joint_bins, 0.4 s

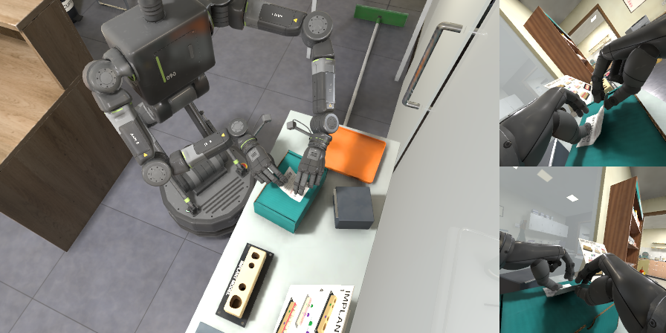R joints 36 8 -70 96 -50 -85 110, 526 25 115, 80 15 -57, 56 -52 65, 4, tips 15 38 124, 24 56 125, 7 58 125, -10 41 61, -21 40 55. L joints 87 35 -117 77 35 22 50, 584 50 102, 28 -52 -81, -38 71 -59, 18, tips 15 -32 123, 24 -65 125, 7 -65 125, -10 -41 66, -22 -40 59. Torso joints 303. Base. Camera 900 -376 1135, -41 30 -86, 67 74 -5

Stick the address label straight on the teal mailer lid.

127 130 129 130 128 129 128 87 129 116 128 128 134 128 128 133 128 128 127 130 128 128 130 128 128 128 128 128 128 128 90 128 130 128 128 128 128 128 128 128 128 128 128 128 128 128 128 128 128 128
